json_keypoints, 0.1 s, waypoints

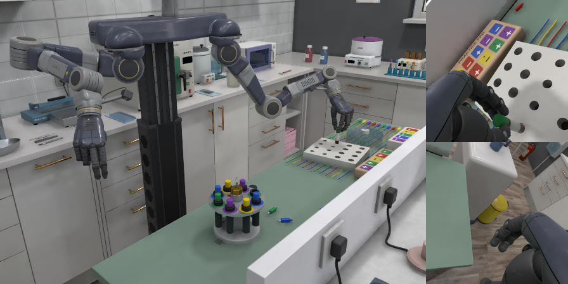R 379 -439 246, 0 0 -100, 92 -39 0, 45, tips 15 17 124, 24 77 125, 7 77 126, -10 40 66, -21 39 60. L 351 609 105, 0 0 -100, -98 18 0, 12, tips 15 -31 125, 24 -57 126, 7 -59 126, -10 -40 66, -21 -39 60. Base. Camera 1278 -729 677, -75 54 -38, 59 80 -2
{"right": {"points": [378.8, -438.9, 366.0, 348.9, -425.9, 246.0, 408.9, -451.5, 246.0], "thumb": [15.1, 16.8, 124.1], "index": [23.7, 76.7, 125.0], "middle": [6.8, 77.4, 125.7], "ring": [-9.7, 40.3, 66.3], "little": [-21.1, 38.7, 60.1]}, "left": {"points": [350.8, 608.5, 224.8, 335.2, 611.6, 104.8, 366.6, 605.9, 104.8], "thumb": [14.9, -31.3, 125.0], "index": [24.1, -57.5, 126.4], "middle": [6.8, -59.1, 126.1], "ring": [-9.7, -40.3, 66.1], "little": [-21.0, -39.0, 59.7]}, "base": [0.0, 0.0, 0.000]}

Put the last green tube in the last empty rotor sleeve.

{"right": {"points": [378.9, -439.2, 365.9, 348.7, -426.1, 245.9, 409.2, -451.9, 245.8], "thumb": [15.2, 16.7, 124.1], "middle": [6.8, 77.3, 125.7], "ring": [-9.7, 40.4, 66.3], "little": [-20.8, 38.6, 60.1]}, "left": {"points": [352.6, 605.8, 254.6, 342.2, 607.5, 134.6, 361.9, 603.9, 134.5], "thumb": [15.7, -43.6, 120.6], "index": [23.3, -53.3, 124.4], "middle": [5.9, -54.7, 124.1], "ring": [-9.7, -40.3, 63.1], "little": [-21.1, -39.0, 56.6]}, "base": [-0.1, -0.1, 0.000]}
